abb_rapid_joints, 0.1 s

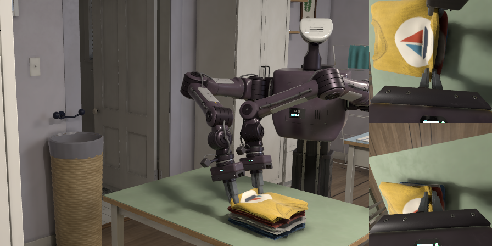R joints 100 40 -113 87 -55 14 -18, 572 -150 887, 12 30 -95, -34 -88 -33, 8. L joints 106 -20 -115 78 -77 9 164, 441 -101 887, 23 21 -95, -34 -90 -28, 7. Torso joints 699. Base. Camera 2127 332 1455, -90 -39 -19, -40 92 1
T_ROB_R: MoveAbsJ [99.7,39.7,-112.7,87.3,-55.5,14.4,-18.3], vmax, fine, tool0;
T_ROB_R: g_MoveTo 8.1;
T_ROB_L: MoveAbsJ [106.4,-20.0,-114.8,77.9,-77.1,9.3,163.9], vmax, fine, tool0;
T_ROB_L: g_MoveTo 6.6;
Set_torso [698.6];
Set_base [0.0,0.0,0.0];

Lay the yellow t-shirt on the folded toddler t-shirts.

T_ROB_R: MoveAbsJ [99.7,39.6,-112.8,87.2,-55.6,14.5,-18.3], vmax, fine, tool0;
T_ROB_R: g_MoveTo 5.4;
T_ROB_L: MoveAbsJ [106.3,-20.2,-114.8,77.8,-77.1,9.4,164.0], vmax, fine, tool0;
T_ROB_L: g_MoveTo 4.2;
Set_base [0.1,0.0,0.0];
